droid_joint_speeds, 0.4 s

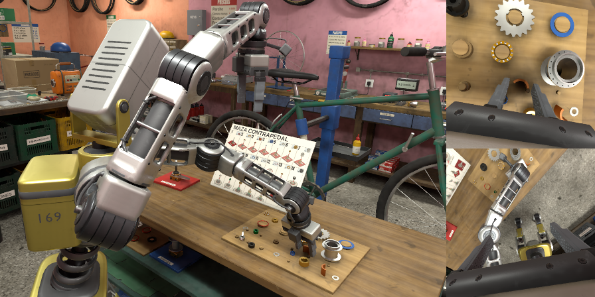R joints 150 -12 -132 39 -15 111 -138, 403 26 497, 0 0 -100, 0 -100 0, 110. L joints 85 -5 -112 43 -101 66 81, 619 26 31, 35 17 -92, 43 -90 0, 43. Torso joints 407. Base. Camera 74 -820 661, 28 91 -31, 96 -29 3

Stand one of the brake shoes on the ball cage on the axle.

[0.00, 0.00, 0.00, 0.00, 0.00, 0.00, 0.00, 0.00, 0.00, 0.00, 0.00, 0.00, 0.00, 0.00, 0.00, 0.97, 0.000, 0.000, 0.000, 0.000]
